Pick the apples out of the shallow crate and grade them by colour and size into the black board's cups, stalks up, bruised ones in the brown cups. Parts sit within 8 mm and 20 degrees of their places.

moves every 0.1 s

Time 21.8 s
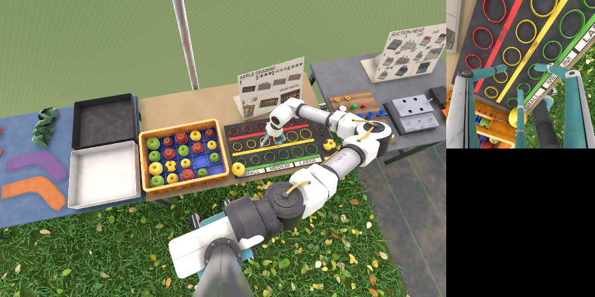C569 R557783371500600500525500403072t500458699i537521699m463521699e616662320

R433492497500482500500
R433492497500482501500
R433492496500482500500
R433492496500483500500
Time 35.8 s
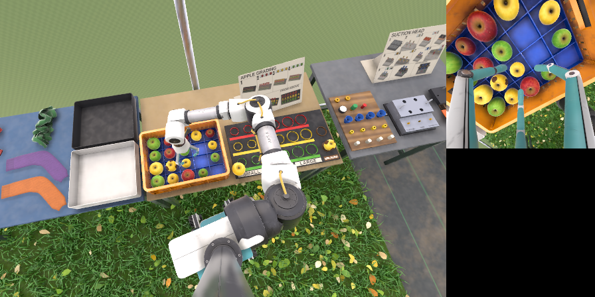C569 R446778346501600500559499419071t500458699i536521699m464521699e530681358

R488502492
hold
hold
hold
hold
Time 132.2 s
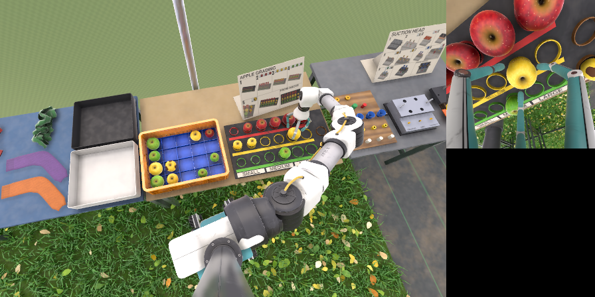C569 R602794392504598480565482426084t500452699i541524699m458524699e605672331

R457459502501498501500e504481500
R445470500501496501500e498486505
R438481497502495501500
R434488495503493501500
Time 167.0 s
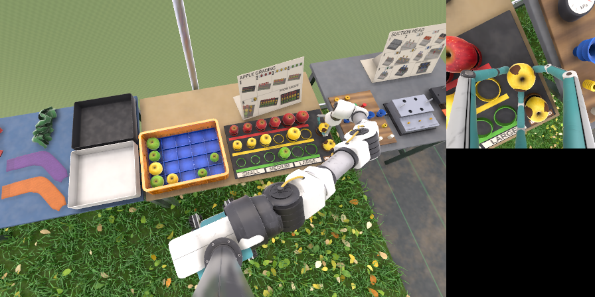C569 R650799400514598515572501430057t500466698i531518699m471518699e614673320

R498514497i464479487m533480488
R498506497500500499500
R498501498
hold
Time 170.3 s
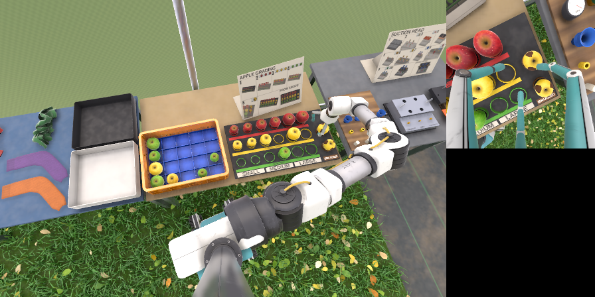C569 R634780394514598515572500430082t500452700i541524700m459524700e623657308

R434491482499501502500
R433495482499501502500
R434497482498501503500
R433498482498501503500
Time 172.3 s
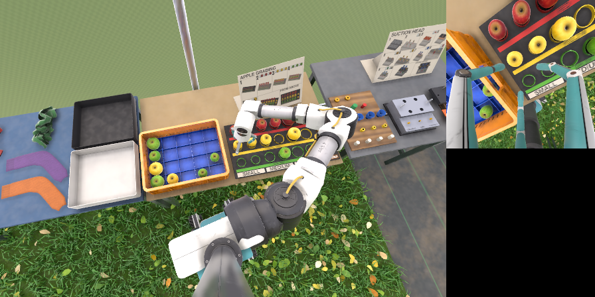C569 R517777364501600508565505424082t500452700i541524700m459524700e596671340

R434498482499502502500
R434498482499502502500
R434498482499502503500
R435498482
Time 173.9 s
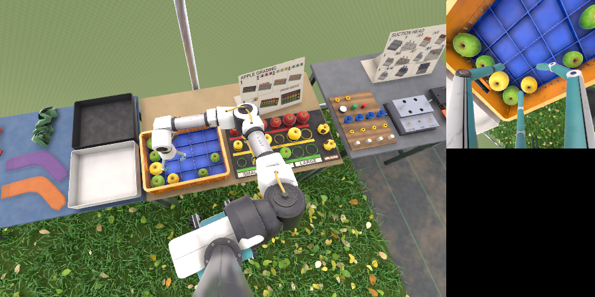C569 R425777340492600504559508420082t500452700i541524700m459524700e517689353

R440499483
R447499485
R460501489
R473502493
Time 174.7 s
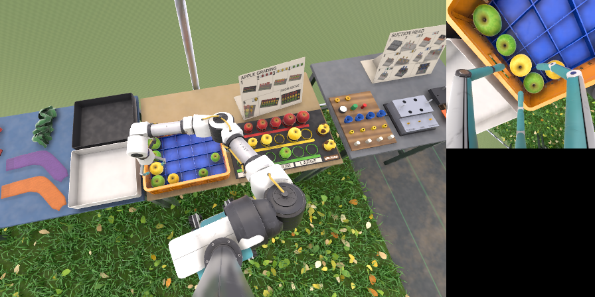C569 R403778334491599504558509419082t500452700i541524700m459524700e497690345

hold
hold
R500500499
R501501499
hold
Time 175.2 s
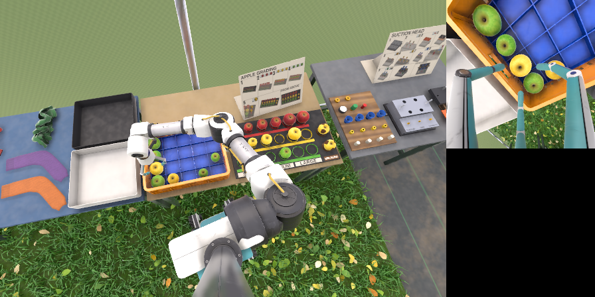C569 R403778334491599504558509419082t500452700i541524700m459524700e497690345

hold
R500500499
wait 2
R499510500
R497523500
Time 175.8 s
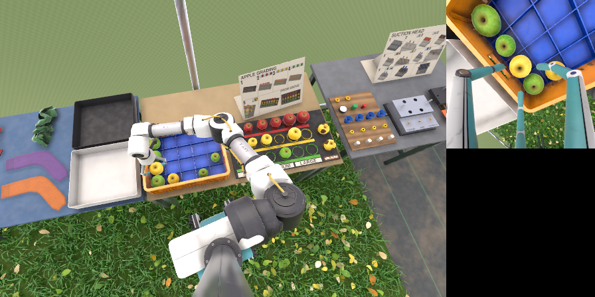C569 R403780335491599504558509419082t500452700i541524700m459524700e497690345

R496536501
R495541501
R496540501
R497534500
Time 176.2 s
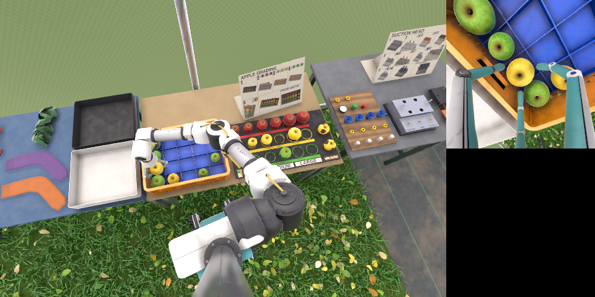C569 R402794335491600504558509419082t500452700i541524700m459524700e494697340

R498525500
R498517500
R499509499
R499504499
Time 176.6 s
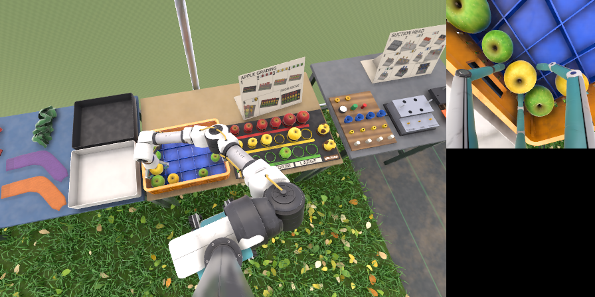C569 R402800336491599504558509419082t500452700i541524700m459524700e493700337

hold
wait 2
Rt500503500i498498500m502498500
Rt500508500i493495500m507496500
Rt500503500i496497500m504498500
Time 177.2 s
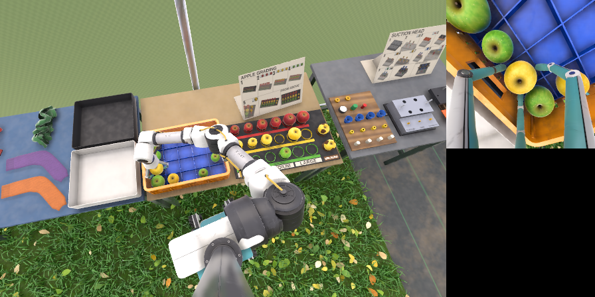C569 R401801336491599504558509419074t500457700i537521700m462522700e493700337

Rt500512498i484491497m516491497
Rt500522495i473485493m528484493
Rt500530493i464480489m537479489
R500498498i465480489
R500492498t500526494i465479489m536478489
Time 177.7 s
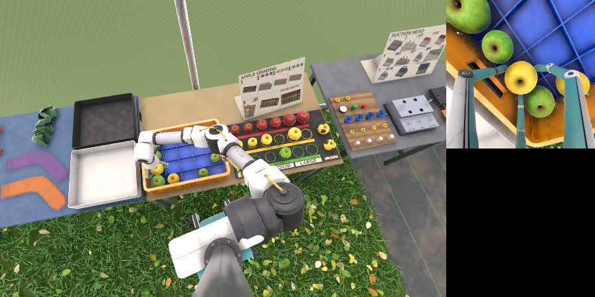C569 R402801336491599504558509419068t500461698i535521699m464521699e493700337

R500484499
R499473499
R500465499
R500459498
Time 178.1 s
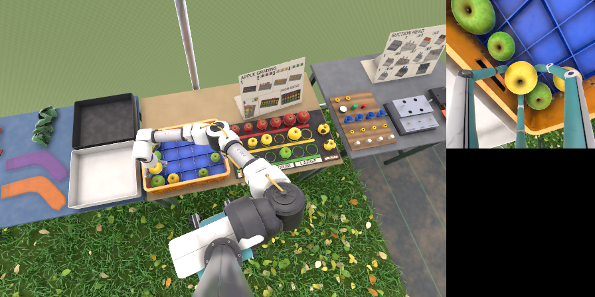C569 R402793336490599505558509419068t500461698i535521699m464521699e494697340

R501457499
R502463499
R503472500
R502484499
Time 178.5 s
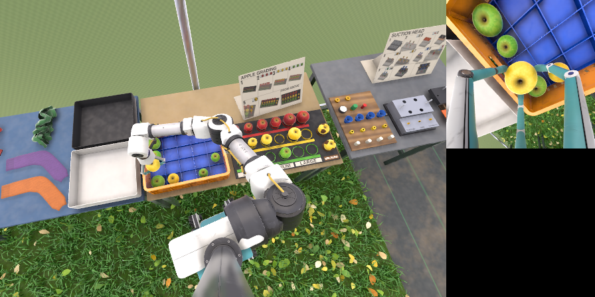C569 R402780336490599505558509419068t500461698i535521699m464521699e496691344

R501492499
hold
hold
hold
R505488500
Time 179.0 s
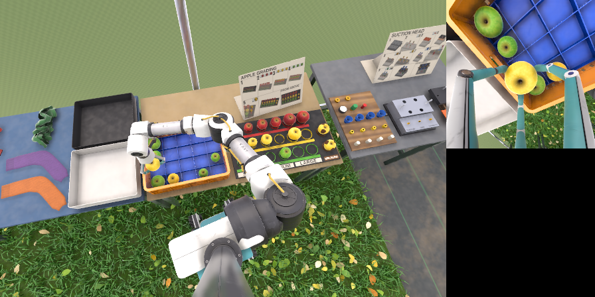C569 R403779336491599504558509419068t500461698i535521699m464521699e497690345

R512477502
R527467506
R541466510
R554473513
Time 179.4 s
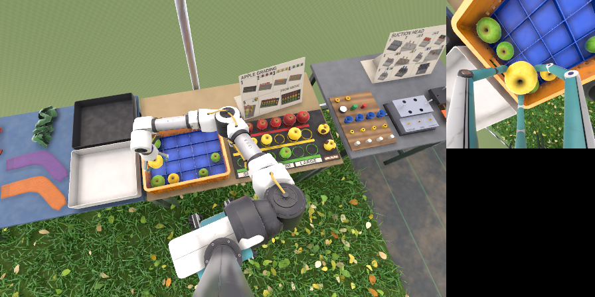C569 R411770338490599505558510419068t500461698i535521699m464521699e505686351

R561482515
R564492515t500525495i464480489
R565497515
R565501515e564493509
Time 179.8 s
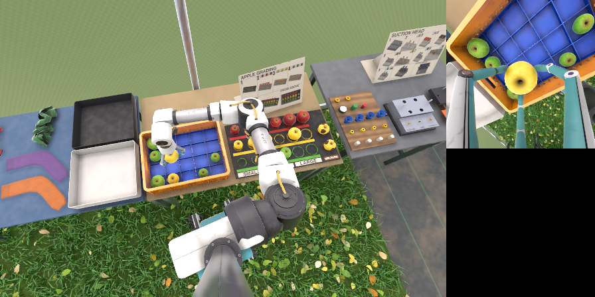C569 R432766344490599505558510419068t500461698i535521699m464521699e527683357

R565502515
R564501515
R564501516
R564501516
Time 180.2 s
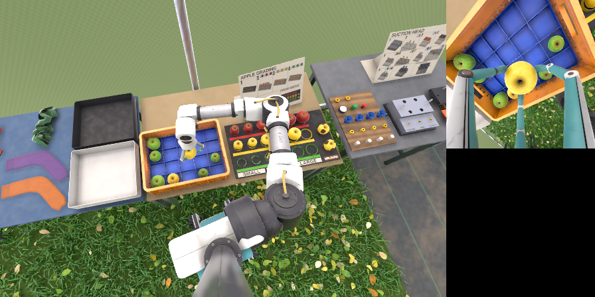C569 R455767350490599505558510419068t500461698i535521699m464521699e549681358

R564502516
R564501515
R564501515
R564501515m536480489e562485478
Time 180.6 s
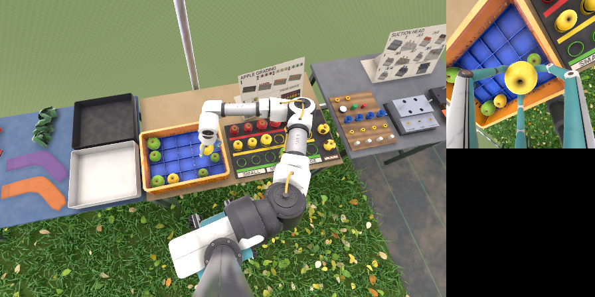C569 R478768356490599504558509419068t500461698i535521699m464521699e572678353

R565501516e560483475
R565501516
R565501515
R564501515
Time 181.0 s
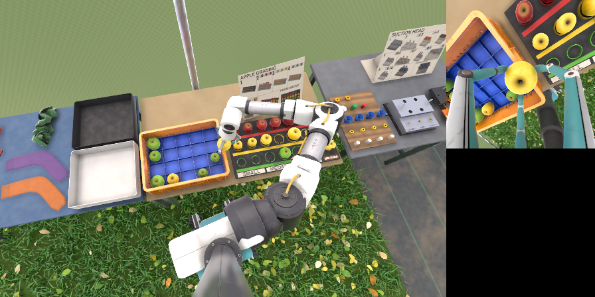C569 R501769362490599504558509419068t500461698i535521699m464521699e592672344

R564501516
R564502516
R565502515
R565501515
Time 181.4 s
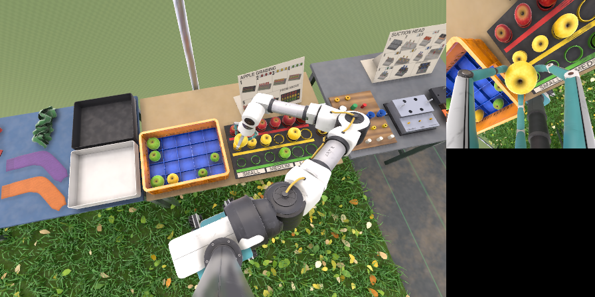C569 R523770368490599504558509419068t500461698i535521699m464521699e607667331

R565500516
R565501516
R564501516
R564501515
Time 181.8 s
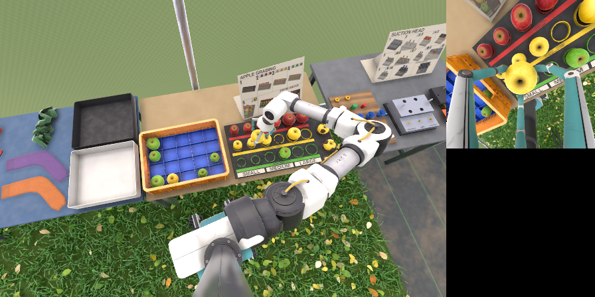C569 R546771374490599504558509419068t500461698i535521699m464521699e616662320

R564500516
R565501516
R565501516
R565501515
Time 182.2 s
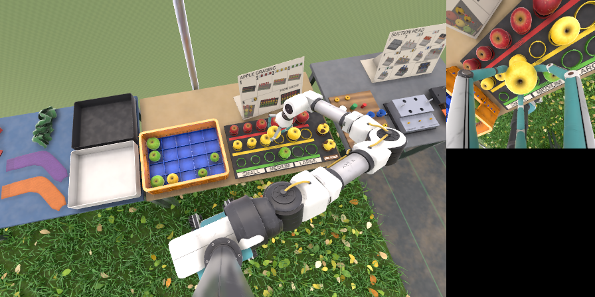C569 R569772380490599504558509419068t500461698i535521699m464521699e621658312

R564500515
R565500515
R564501515
R565502516
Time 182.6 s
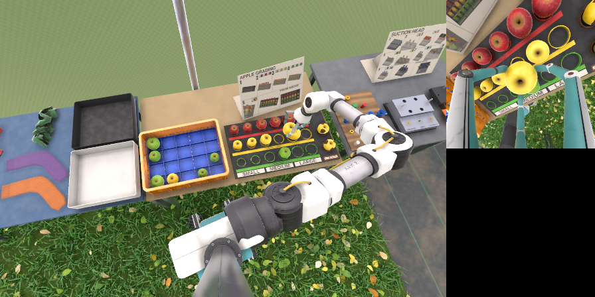C569 R592773386490599504558509419068t500461698i535521699m464521699e623656309

R564504515
R563509515
R559516514m537480489
R550526512
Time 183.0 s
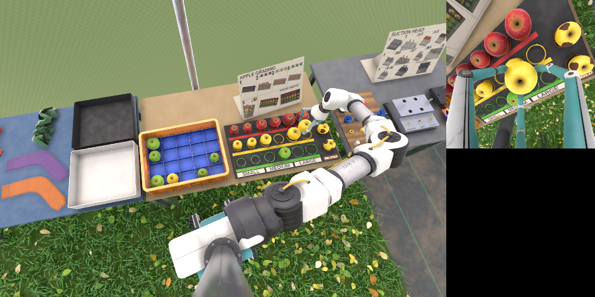C569 R615777392490599504558509419068t500461698i535521699m464521699e621659311

R538534509e483525526
R523539504e482526525
R510537503e483528521
R502534499e485527516
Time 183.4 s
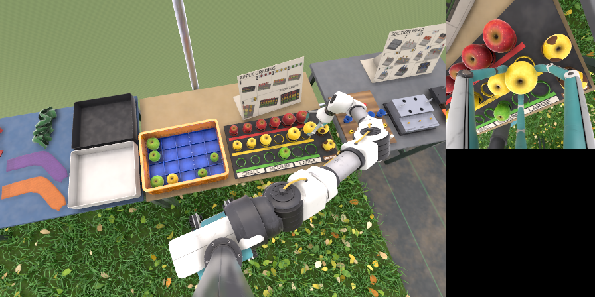C569 R625790395490599504558509419068t500461698i535521699m465521699e616667318

R499529497e487526512
R499521498
R499514498
hold
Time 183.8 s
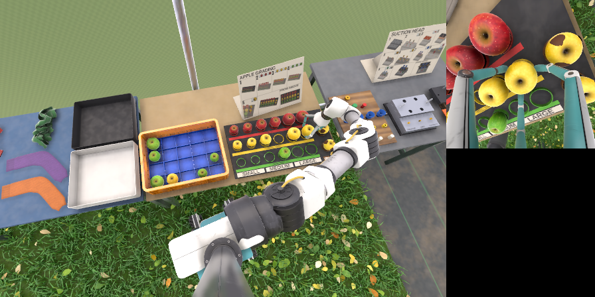C569 R625800395490599504558509419068t500461698i535521699m465521699e613673321

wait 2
R498499498
hold
R498500498t500518497i472485493m528484493
Rt500506499i490495498m510495498
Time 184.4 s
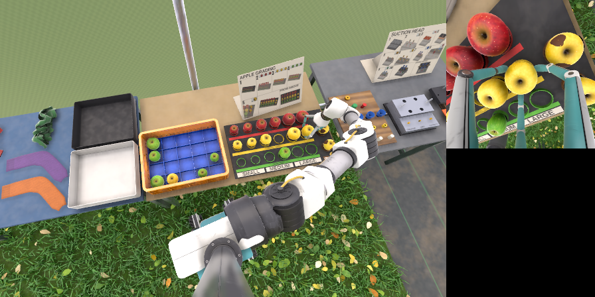C569 R626800395491599505558509419069t500461698i535521699m464522699e613673321

Rt500499500i501500500m499500500
Rt500499500i501501500m499501500
Rt500498500i501501500m499501500
Rt500498500i501501500m499501500
Rt500494500i504502500m496502500
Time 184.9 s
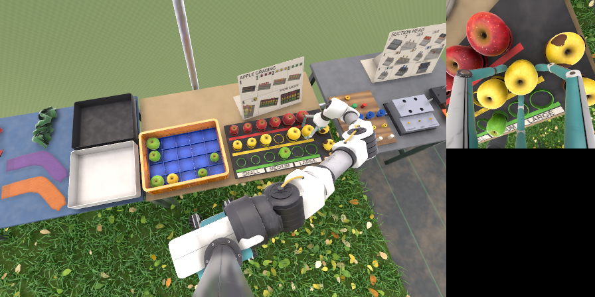C569 R625801395490599504558509419074t500458698i538522699m462523699e613674321

Rt500495501i504502500m496502500
Rt500496501m497501500
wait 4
R499497498
R498496498
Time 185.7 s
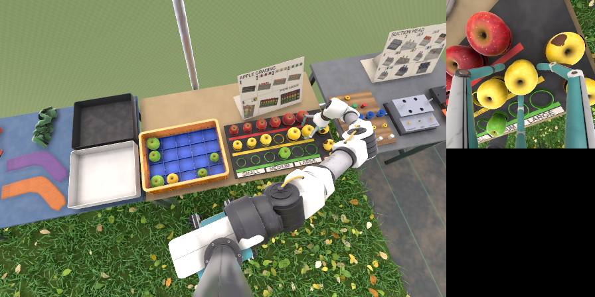C569 R625801395490599504558509419083t500452699i542524699m459524699e613674321

hold
hold
hold
R499486497
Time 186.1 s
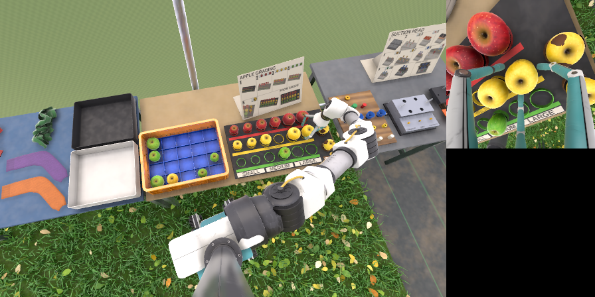C569 R625800395490599504558509419083t500452699i542524699m459524699e613673321

R499472497
R496455495
R489446492
R473449487
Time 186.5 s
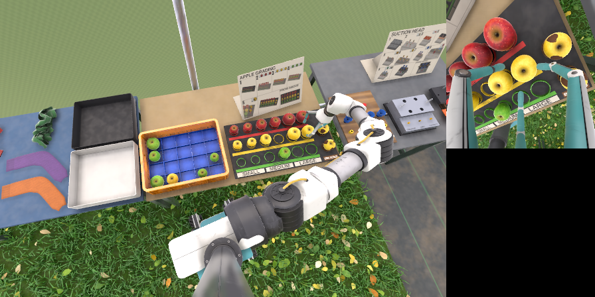C569 R623786393491599505558509419083t500452699i542524699m459524699e618664316

R458459482499501500500
R445474478498502500500
R439484477498503500500
R436492477498503500500
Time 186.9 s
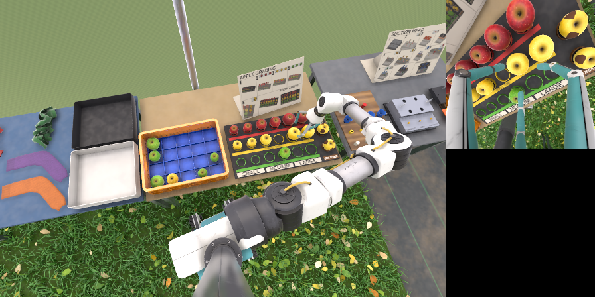C569 R604777387492600504556508418083t500452699i542524699m459524699e623657308

R436496477498504500500
R436498477498504500500
R436498477498504499500
R436498476498504499500
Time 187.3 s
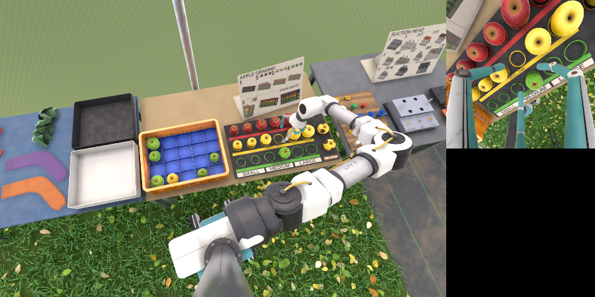C569 R582777379493600503552506415083t500452699i542524699m459524699e623656309

R436498476498505499500
R437499477498505500500
R436499477498505500500
R436499477498505499500
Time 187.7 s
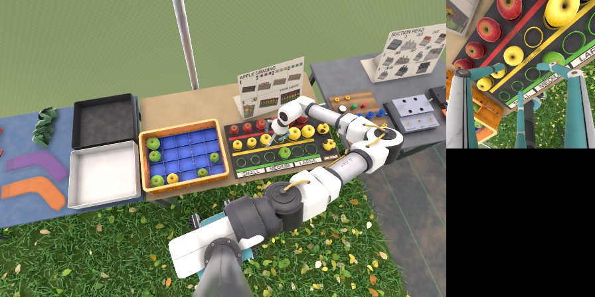C569 R560777371494600501547504412083t500452699i542524699m459524699e620660314

R436498477498505499500e483512526
R436499477498505499500e480511529
R437498477498504499500
R437499477498504499500
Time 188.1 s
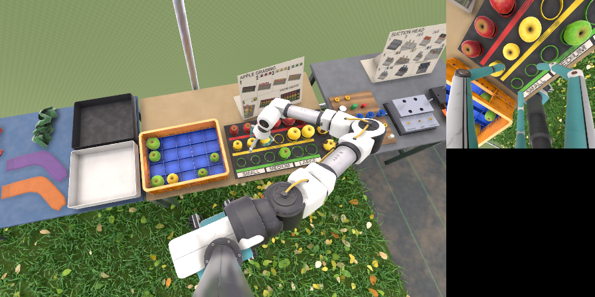C569 R538777363495600499542501409083t500452699i542524699m459524699e613664324

R437499477498504499500
R436499477498505500500
R436499477498505500500
R436499477498505500500
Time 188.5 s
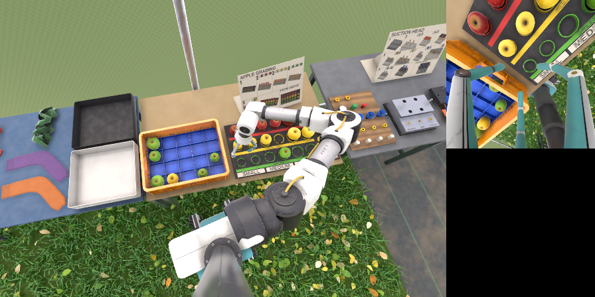C569 R516777355496600497536499407083t500452699i542524699m459524699e601671336

R436498477498505499500
R437498477498505499500e452516530
R437499476498505499500
R437499477498505500500
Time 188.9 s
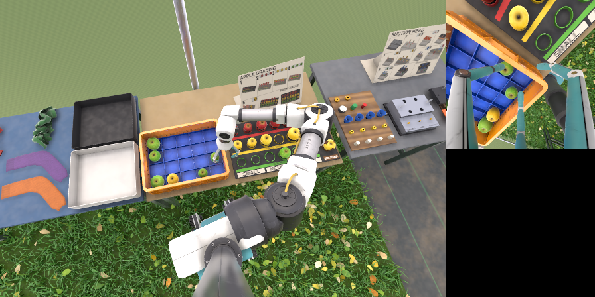C569 R494777347497600495530496405083t500452699i542524699m459524699e584678347

R437499476498504500500
R437499477498504500500
R437499477498504500500
R436499477498505500500
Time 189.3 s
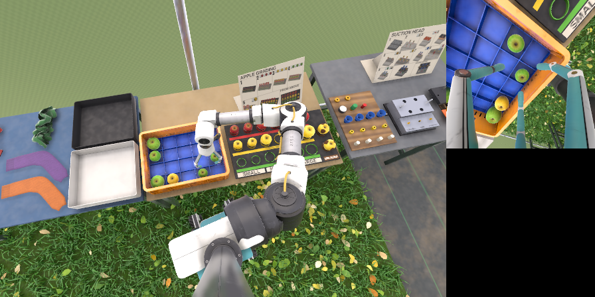C569 R472777339497600492525493404083t500452699i542524699m459524699e563685354

R437499476499505500500e440512508
R437499476499504500500
R437499477499503500500
R437499477499502500500
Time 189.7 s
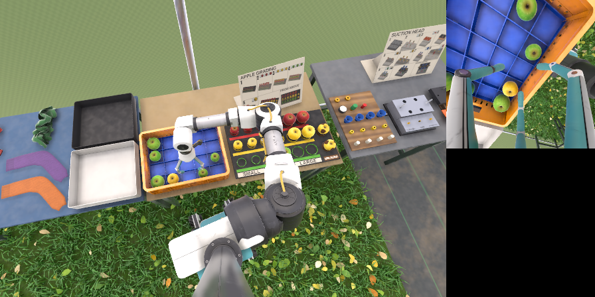C569 R450777331497599490521491403083t500452699i542524699m459524699e541689356

R438499477500502500500
R443499478
R450500481500501501500
R463502485
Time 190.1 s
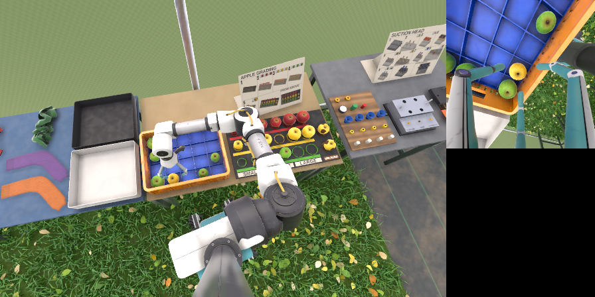C569 R432777324497599490519491402083t500452699i542524699m459524699e521692353

R475503490
R487502494
hold
hold
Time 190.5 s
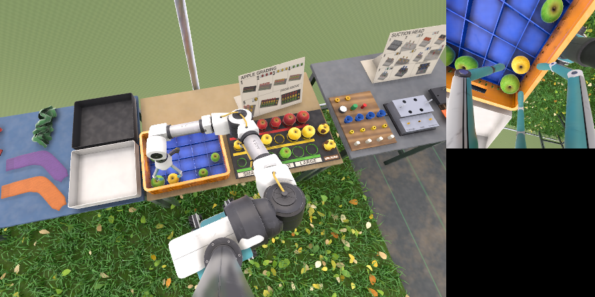C569 R427778323497599490519491402083t500452699i542524699m459524699e515693351

hold
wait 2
R500500499
R500501500
hold
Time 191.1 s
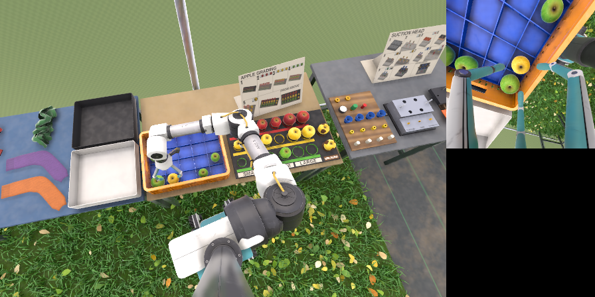C569 R427778323496599490519491402083t500452699i542524699m459524699e515693351

hold
hold
R500512497t500502500i498499500m502499500
R499525496t500505500i496497500m504497500
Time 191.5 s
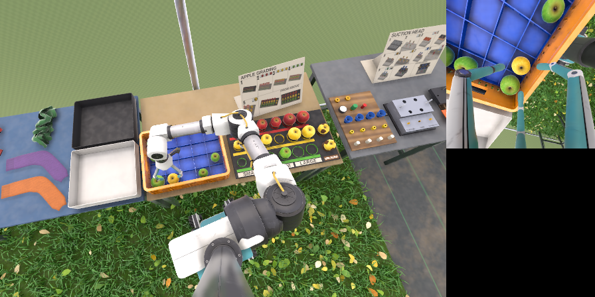C569 R427780323496599490519491402081t500453699i541524699m459524699e515694351

R499539494
R498544494i497498500m503498500
R498543494t500511498i485492498m514492498
R499537495t500504500i495498500m504497500
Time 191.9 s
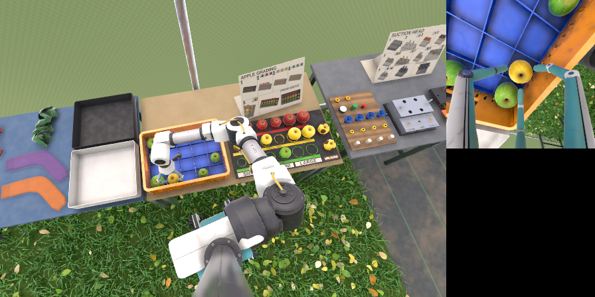C569 R427796321497599489519490402060t500463698i531518698m469518698e514701347

R499528496t500498501i502501501m498501501
R499519497
R499510498
hold
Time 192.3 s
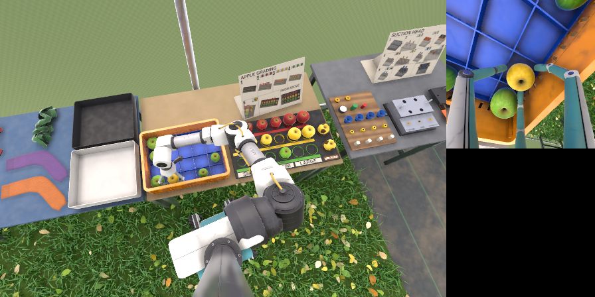C569 R426802321496599490519491402071t500458700i536521700m464521700e513704344

hold
R500500499
hold
Rt500503500i497499500m503499500
Rt500509500i492496500m508496500
Rt500503499i496498499m504498499
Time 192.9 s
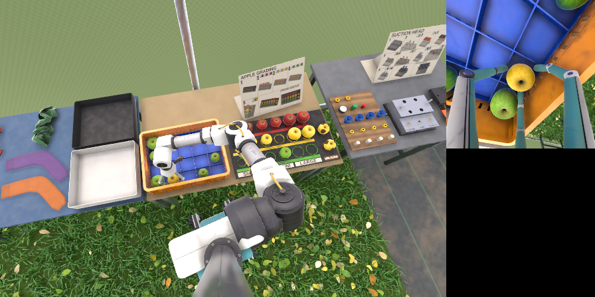C569 R426802321496599490519491402065t500461700i534520700m466520700e513705344

Rt500512497i484491496m515491496
Rt500522494i473484491m528484491
Rt500529492i465480488m535480488
R499497499
